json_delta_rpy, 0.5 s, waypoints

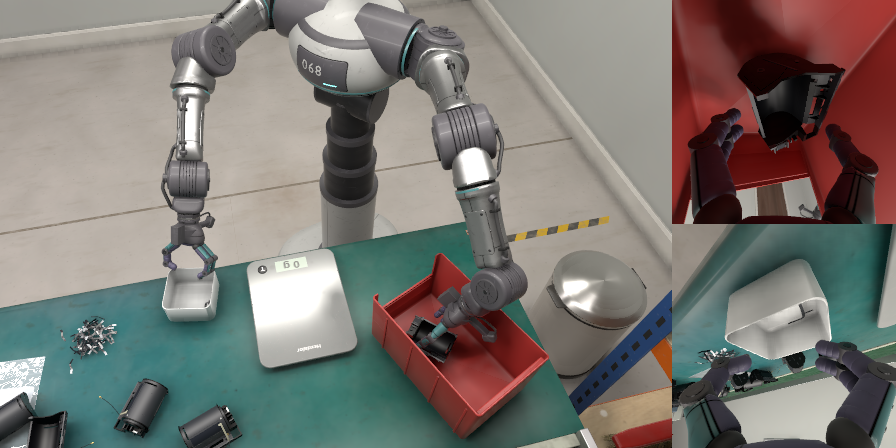R 520 -21 829, 53 23 -82, -25 96 11, 47, tips 0 -30 84, 8 28 86, -8 29 86. L 379 388 806, 20 -39 -90, 96 -8 25, 69, tips 0 41 96, 8 -40 97, -8 -39 97. Camera 809 466 1613, -52 -33 -79, -53 85 0

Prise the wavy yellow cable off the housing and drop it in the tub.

{"right": {"position": {"x": -2.6, "y": -0.5, "z": 10.9}, "thumb": {"thumb_x": 0.0, "thumb_y": -0.6, "thumb_z": 0.6}, "index": {"index_x": 0.0, "index_y": 0.2, "index_z": 0.0}, "middle": {"middle_x": 0.0, "middle_y": 0.3, "middle_z": 0.3}}, "left": {"position": {"x": 0.3, "y": 0.1, "z": 11.5}, "grip": 0.86, "thumb": {"thumb_x": 0.0, "thumb_y": 0.3, "thumb_z": -0.1}, "index": {"index_x": 0.0, "index_y": -1.2, "index_z": -0.1}, "middle": {"middle_x": 0.0, "middle_y": -1.4, "middle_z": -0.1}}}
